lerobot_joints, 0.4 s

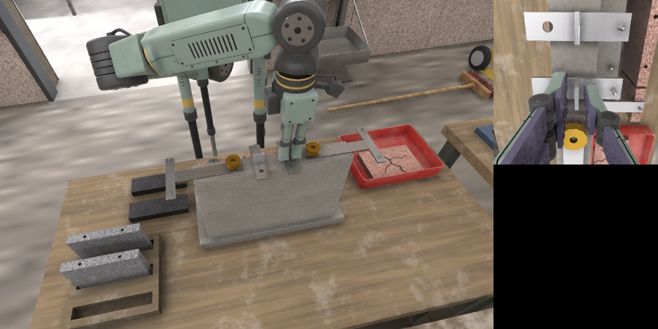R joints 25 115 -68 97 -62 106 -24, 615 224 290, 0 0 -100, -96 -27 0, 16. Torso joints 598. Base. Camera 1032 191 711, -66 -8 -75, -8 100 -4
{"j1.pos": 25.3, "j2.pos": 114.7, "j3.pos": -68.2, "j4.pos": 97.5, "j5.pos": -61.7, "j6.pos": 106.3, "j7.pos": -24.5, "grip.pos": 13, "t1.pos": 598.2, "forward.pos": 0.0, "left.pos": 0.0, "turn_left.pos": 0.0}

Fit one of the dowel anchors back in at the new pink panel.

{"j1.pos": 25.5, "j2.pos": 114.2, "j3.pos": -68.5, "j4.pos": 98.3, "j5.pos": -62.1, "j6.pos": 105.7, "j7.pos": -24.3, "grip.pos": 13, "t1.pos": 598.2, "forward.pos": -0.1, "left.pos": -0.2, "turn_left.pos": 0.0}
